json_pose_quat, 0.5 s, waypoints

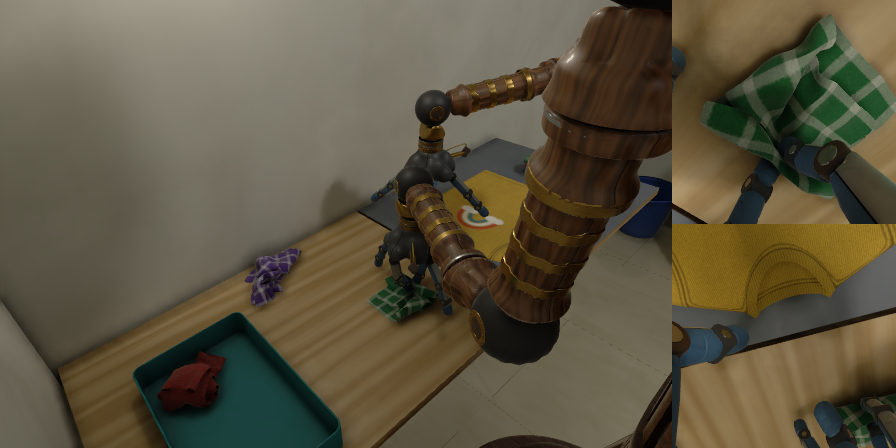R 606 -149 124, 1 0 -100, -49 87 0, 90, tips 0 -55 179, 146 0 158, 0 55 179, -145 0 158. L 508 17 27, 0 0 -100, 1 100 0, 0, tips 0 6 180, 116 0 177, 1 -13 180, -115 0 177. Base. Camera -43 625 778, 67 -48 -57, -63 -78 -8
{"right": {"position": [0.606, -0.149, 0.124], "rotation": [0.005, -0.254, 0.967, -0.001], "gripper": 0.090, "thumb": [0.000, -0.055, 0.179], "index": [0.146, 0.000, 0.158], "middle": [0.000, 0.055, 0.179], "ring": [-0.145, 0.000, 0.158]}, "left": {"position": [0.508, 0.017, 0.027], "rotation": [0.002, 0.005, 1.000, 0.001], "gripper": 0.000, "thumb": [0.000, 0.006, 0.180], "index": [0.116, 0.000, 0.177], "middle": [0.001, -0.013, 0.180], "ring": [-0.115, 0.000, 0.177]}, "base": [0.000, 0.000, 0.000]}

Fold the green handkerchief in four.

{"right": {"rotation": [0.006, -0.256, 0.967, -0.002], "index": [0.146, 0.000, 0.157], "middle": [0.000, 0.056, 0.179], "ring": [-0.146, 0.000, 0.158]}, "left": {"position": [0.507, 0.007, 0.027], "gripper": 0.084, "thumb": [0.000, 0.053, 0.178], "index": [0.143, 0.000, 0.159], "middle": [0.000, -0.055, 0.178], "ring": [-0.146, 0.000, 0.158]}}
